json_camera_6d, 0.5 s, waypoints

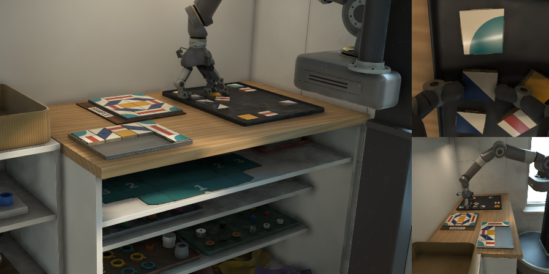R -36 -138 2047, -5 95 30, 77 -15 62, 41, tips 0 -35 158, 30 114 165, 0 30 160, -30 114 165. Base. Camera 498, 4 -95 -30
{"arm": {"position": [-0.036, -0.138, 2.047], "rotation": [-0.639, -0.257, 0.725, 0.768, -0.153, 0.622], "gripper": 0.041, "thumb": [0.000, -0.035, 0.158], "index": [0.030, 0.114, 0.165], "middle": [0.000, 0.030, 0.160], "ring": [-0.030, 0.114, 0.165]}, "base": [0.000, 0.000, 0.000]}

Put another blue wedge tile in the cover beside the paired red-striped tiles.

{"arm": {"position": [-0.037, -0.139, 2.046], "rotation": [-0.639, -0.257, 0.725, 0.768, -0.149, 0.623], "gripper": 0.026, "thumb": [0.000, -0.027, 0.155], "index": [0.030, 0.102, 0.173], "middle": [0.000, 0.018, 0.155], "ring": [-0.030, 0.102, 0.173]}, "base": [0.000, 0.000, 0.000]}
